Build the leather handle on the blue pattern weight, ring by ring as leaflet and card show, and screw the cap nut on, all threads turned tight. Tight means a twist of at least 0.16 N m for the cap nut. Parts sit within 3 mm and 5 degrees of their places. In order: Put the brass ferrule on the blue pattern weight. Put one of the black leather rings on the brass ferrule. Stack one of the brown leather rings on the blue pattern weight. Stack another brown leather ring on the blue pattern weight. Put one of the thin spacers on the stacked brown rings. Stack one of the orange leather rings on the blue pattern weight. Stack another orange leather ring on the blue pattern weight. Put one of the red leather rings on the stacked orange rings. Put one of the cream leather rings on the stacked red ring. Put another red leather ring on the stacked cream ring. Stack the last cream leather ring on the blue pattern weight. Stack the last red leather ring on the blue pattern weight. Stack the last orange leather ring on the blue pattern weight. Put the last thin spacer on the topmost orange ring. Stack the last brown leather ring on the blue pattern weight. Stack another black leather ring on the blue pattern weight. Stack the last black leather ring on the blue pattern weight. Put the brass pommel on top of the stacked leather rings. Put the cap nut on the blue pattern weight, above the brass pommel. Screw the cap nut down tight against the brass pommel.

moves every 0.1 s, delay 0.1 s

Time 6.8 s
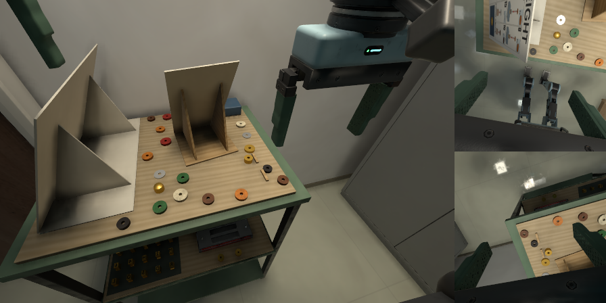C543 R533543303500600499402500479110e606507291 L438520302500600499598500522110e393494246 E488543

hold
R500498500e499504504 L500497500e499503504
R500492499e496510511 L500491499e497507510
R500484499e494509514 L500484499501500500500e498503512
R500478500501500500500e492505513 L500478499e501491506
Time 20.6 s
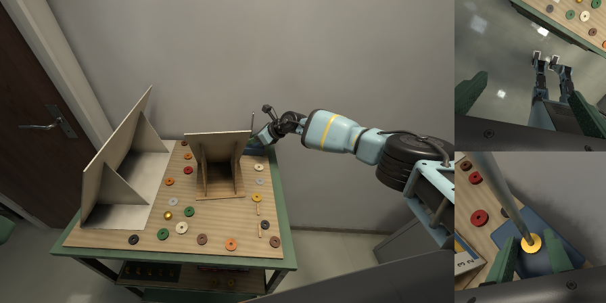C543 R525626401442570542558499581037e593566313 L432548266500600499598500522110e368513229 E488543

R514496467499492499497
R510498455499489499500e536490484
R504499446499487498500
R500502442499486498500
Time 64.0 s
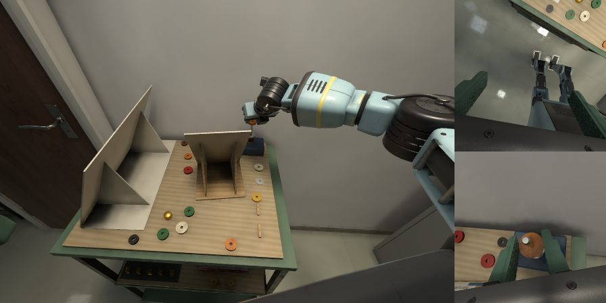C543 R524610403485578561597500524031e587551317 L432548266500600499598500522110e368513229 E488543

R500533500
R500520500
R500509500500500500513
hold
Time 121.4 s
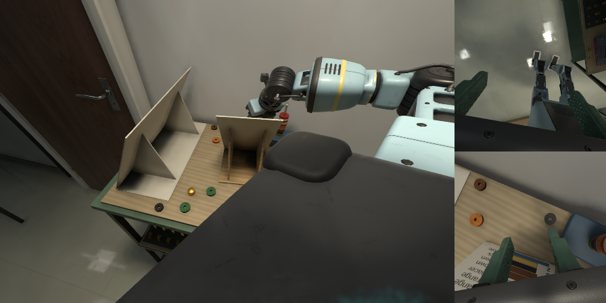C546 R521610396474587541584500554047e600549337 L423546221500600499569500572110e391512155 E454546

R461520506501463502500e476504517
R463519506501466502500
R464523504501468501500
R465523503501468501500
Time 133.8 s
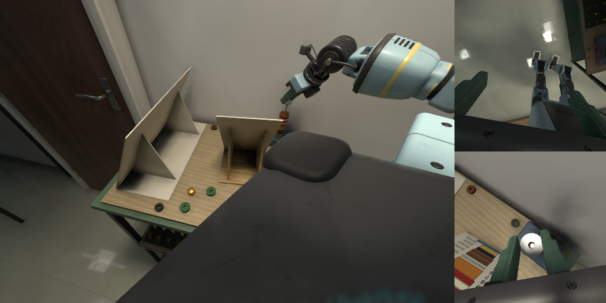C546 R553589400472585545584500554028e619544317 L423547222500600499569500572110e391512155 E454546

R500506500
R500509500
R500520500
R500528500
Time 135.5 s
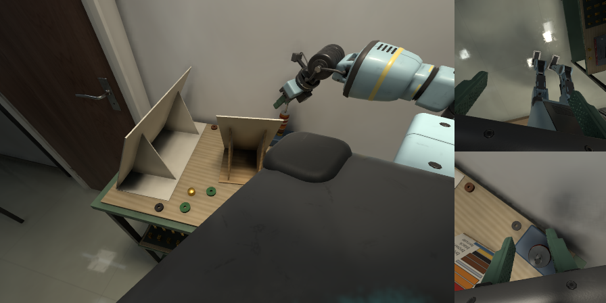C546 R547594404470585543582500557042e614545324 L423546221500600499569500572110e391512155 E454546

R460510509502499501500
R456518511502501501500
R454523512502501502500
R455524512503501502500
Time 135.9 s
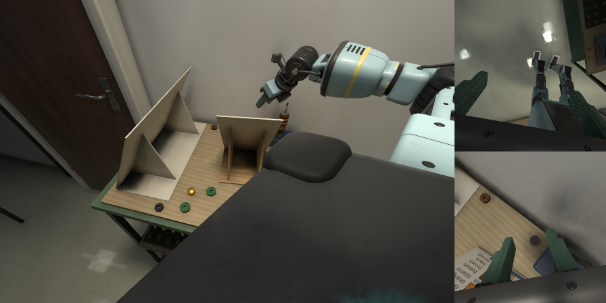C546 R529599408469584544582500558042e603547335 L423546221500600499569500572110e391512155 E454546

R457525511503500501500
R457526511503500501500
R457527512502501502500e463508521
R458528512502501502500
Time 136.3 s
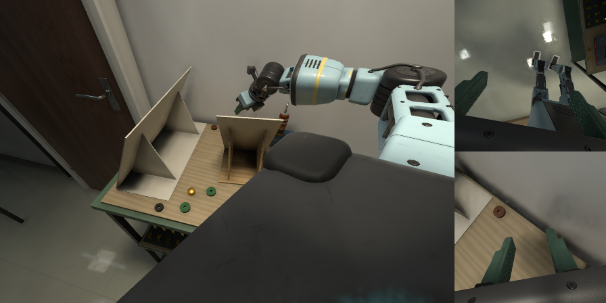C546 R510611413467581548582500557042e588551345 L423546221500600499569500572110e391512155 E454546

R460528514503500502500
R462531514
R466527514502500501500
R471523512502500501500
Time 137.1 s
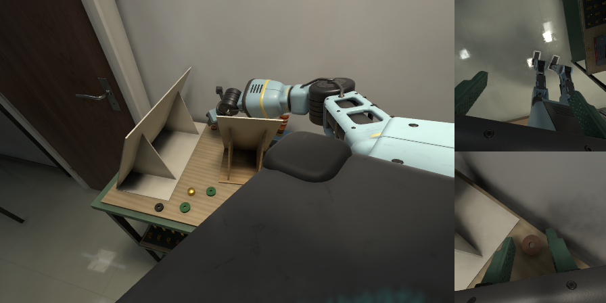C546 R484630423465578551582500557042e562562352 L423547222500600499569500572110e391512155 E454546

hold
hold
R500510500
R500517500
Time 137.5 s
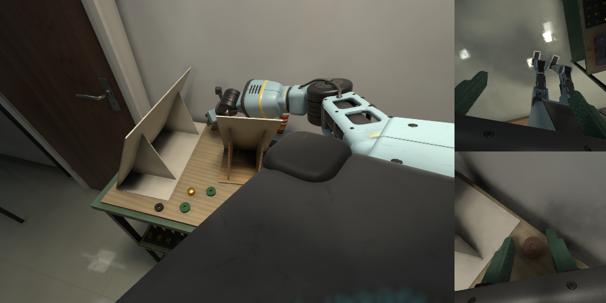C546 R484632423465578552582500557042e562562352 L423547222500600499569500572110e391512155 E454546

R500515500
R500507501
hold
hold
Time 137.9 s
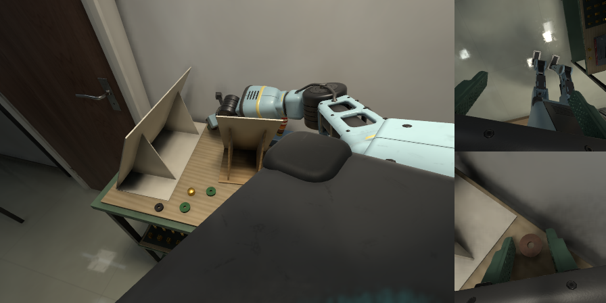C546 R484636423465578552582500557042e561564352 L423547222500600499569500572110e391512155 E454546

R500500500500500501482
hold
hold
hold
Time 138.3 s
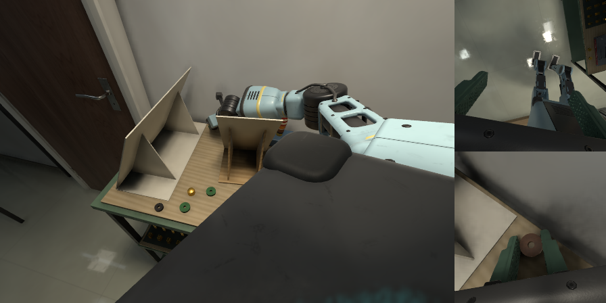C546 R484636423464578552582500557028e561564352 L423547222500600499569500572110e391512155 E454546

hold
R500497500500500500496
R501492499
R507485498500501500500e510489501
R515479495
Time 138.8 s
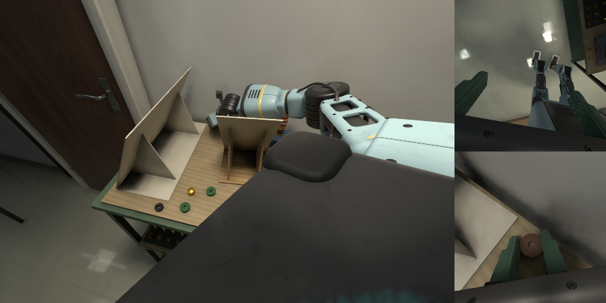C546 R486633422464578552583500556028e563562352 L423547221500600499569500572110e391512155 E454546

R525473491500502500500
R534470489500503500500
R538470488500503499500
R539470487499503500500
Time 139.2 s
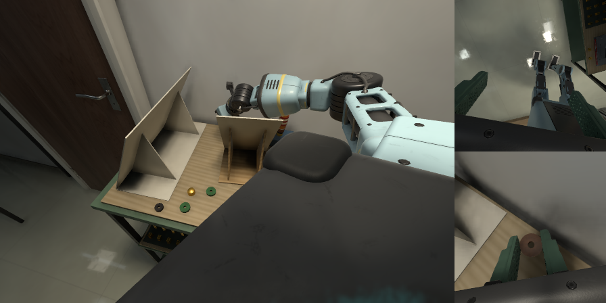C546 R499620418467578554585500553028e579555349 L423546221500600499569500572110e391512155 E454546

R539470487499504500500
R539471487499504500500
R539471488500503500500
R540471488500503499500
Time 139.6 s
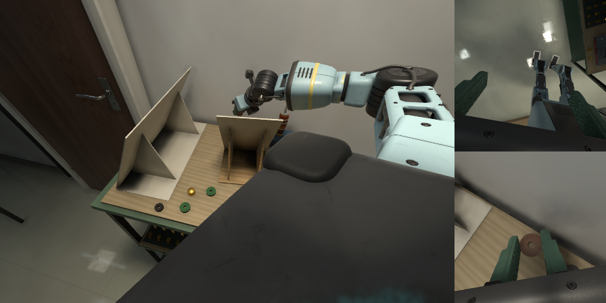C546 R516607412469578555587500549028e596550340 L423546221500600499569500572110e391512155 E454546

R539471487499503499500
R539471488499503500500
R539471488500503500500
R540472487500504500500
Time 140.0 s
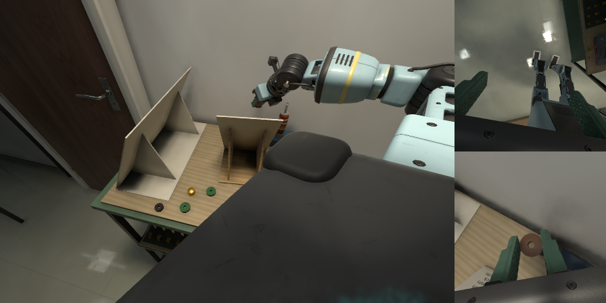C546 R533594407472578556590500544028e609545329 L423546221500600499569500572110e391512155 E454546

R540477487499504500500e524498472
R538483488500503500500e522501472
R531492490500502500500
R523500493500502500500
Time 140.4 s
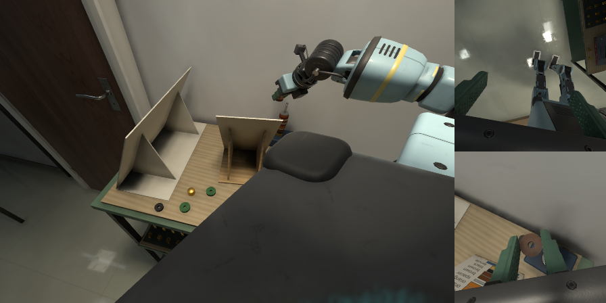C546 R549587402475578557592500540028e619545318 L423547222500600499569500572110e390512155 E454546

R514504496500502500500
R508503498
hold
R501501499
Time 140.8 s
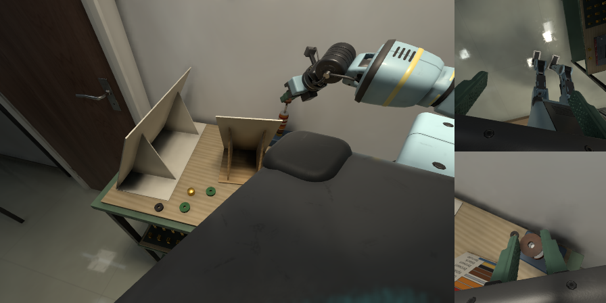C546 R554588401476578558592500538028e621545314 L423547222500600499569500572110e390512155 E454546

hold
hold
R500502500
R501504500
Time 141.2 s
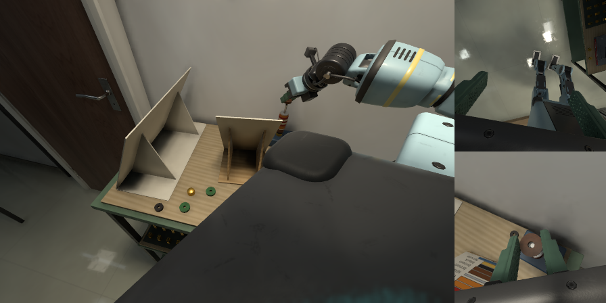C546 R554589400476578558592500538028e621545314 L423547222500600499569500572110e390512155 E454546

R501504500
R500504500
R500506500
R500510500
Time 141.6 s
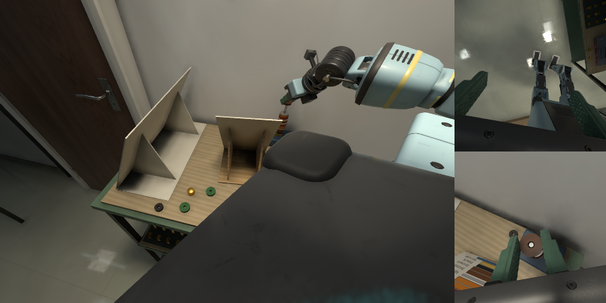C546 R554591400476578558592500538028e621545314 L423547222500600499569500572110e390512155 E454546

R500519500
R500526500
R500519500
R500508500500500500513
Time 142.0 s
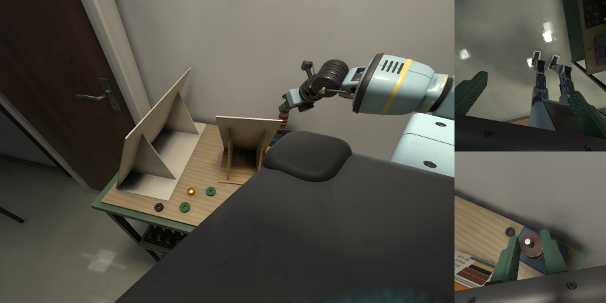C546 R554599400476578558592500538028e621544315 L423547222500600499569500572110e390512155 E454546

hold
R499501500
hold
R500500500
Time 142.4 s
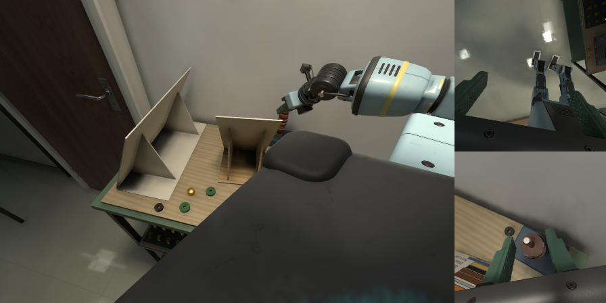C546 R554600401476578558592500538041e620545315 L423547222500600499569500572110e390512155 E454546

hold
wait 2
R498493505499505499500
R496486510497510499492
R493483513495514499500
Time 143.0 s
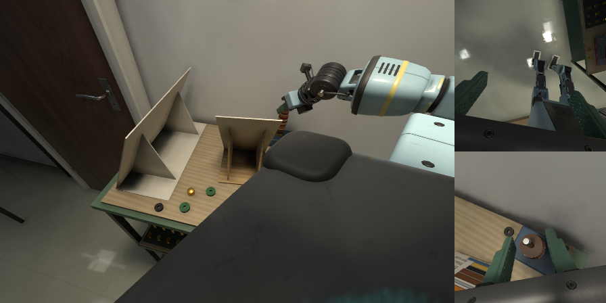C546 R553598402479579558594500534041e618545318 L423547222500600499569500572110e390512155 E454546

R490485513494517499500
R484493512495518499500
R480503510496519499500
R479515509497521500500
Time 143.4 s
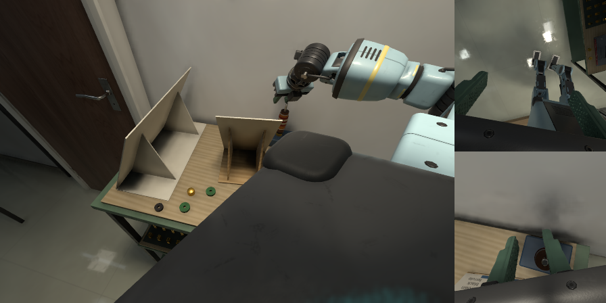C546 R548593407495583555600500509033e608546330 L423547222500600499569500572110e390512155 E454546

R480525508498522500500
R483536505499525500500
R485543503500527500500
R485546501500528500500
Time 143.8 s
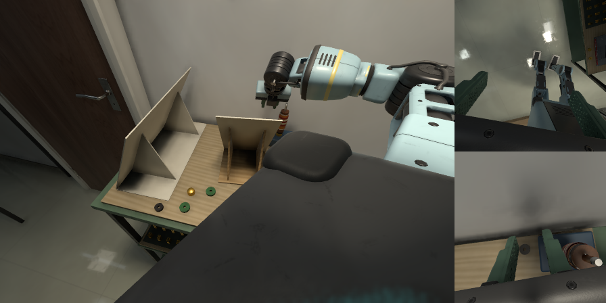C546 R540606410514585551596500473033e594550342 L423547222500600499569500572110e390512155 E454546

R486546499500527500500
R488542499501525500500e464514516
R492536499501521500500e467512513
R495525498500515500500
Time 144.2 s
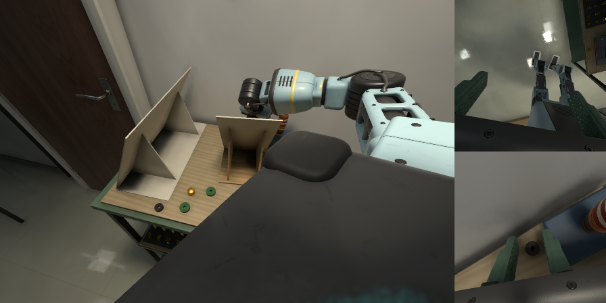C546 R535625410533585542579500438033e578556349 L423547222500600499569500572110e391512155 E454546

R498515498500510501500
R500508499
R500502499500501500500
hold
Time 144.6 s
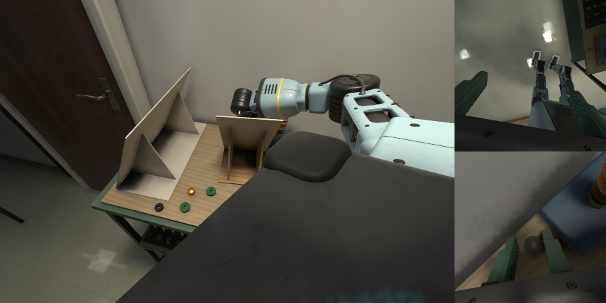C546 R534631409538585538570500429033e574558350 L423546222500600499569500572110e391512155 E454546

hold
R500508501
R501516501
R501514500
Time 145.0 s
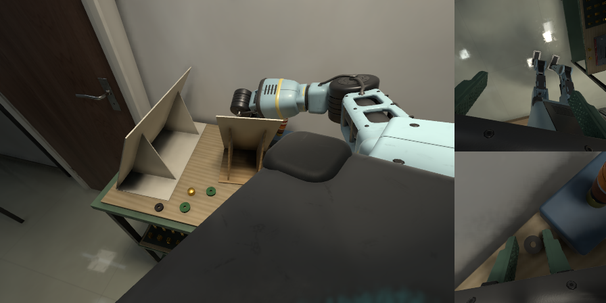C546 R534633409538585537570500429033e573559350 L423547222500600499569500572110e391512155 E454546

R500507499
hold
R500501500
R500501500500500500488
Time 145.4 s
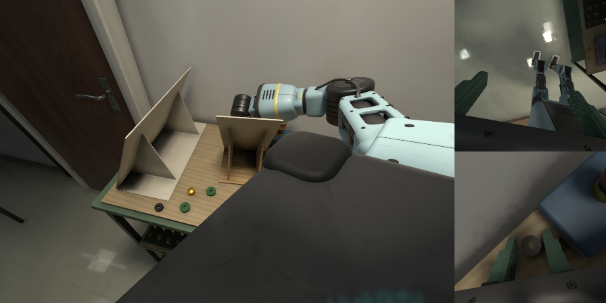C546 R534636409538585538570500429033e573560350 L423547222500600499569500572110e391512155 E454546

hold
R500500500
hold
R500499500499500500495
R500493500
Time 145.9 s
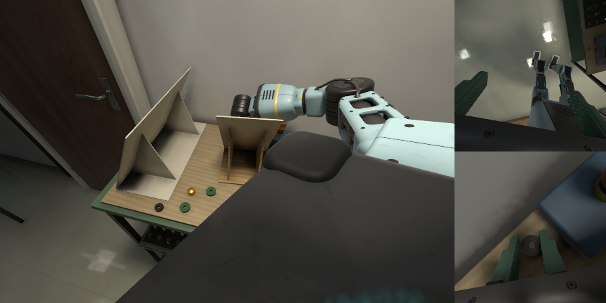C546 R534636409538585537570500429026e573560350 L423547222500600499569500572110e391512155 E454546

R500485500500499500500
R501472499501497500500
R503461497501496500500
R507454495500494500500
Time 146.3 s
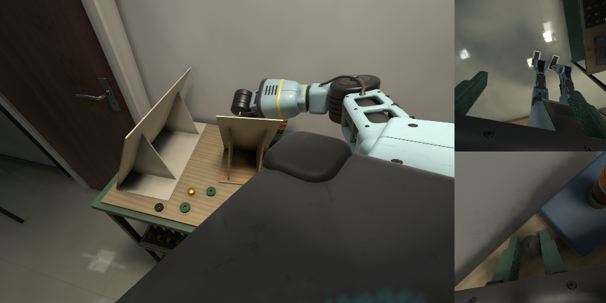C546 R534627409537585539572500431026e578556349 L423547222500600499569500572110e391512155 E454546

R511453493500493499500
R514452491500493499500
R515452491500493500500
R516453491500492500500
